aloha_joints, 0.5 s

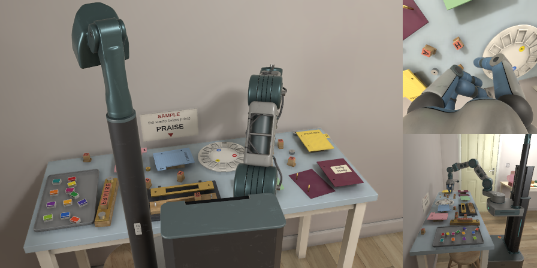R joints 56 -37 32 81 -8 66 -45, 586 -262 96, 3 5 -100, 84 54 5, 0, tips 0 22 129, 25 0 158, 0 -17 95, -25 0 158. Torso joints 503. Base. Camera -686 68 920, 85 -6 -52, -10 -99 -4
[0.976, -0.640, 0.561, 1.421, -0.138, 1.143, -0.787, 0.00, 0.000, 0.022, 0.129, 0.025, 0.000, 0.158, 0.000, -0.017, 0.095, -0.025, 0.000, 0.158, 0.503, 0.000, 0.000, 0.000]

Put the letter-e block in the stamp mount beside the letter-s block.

[0.844, -0.463, 0.772, 1.090, -0.006, 1.282, -0.770, 0.00, 0.000, 0.026, 0.125, 0.025, 0.000, 0.158, 0.000, -0.020, 0.095, -0.025, 0.000, 0.158, 0.503, 0.000, 0.000, 0.000]
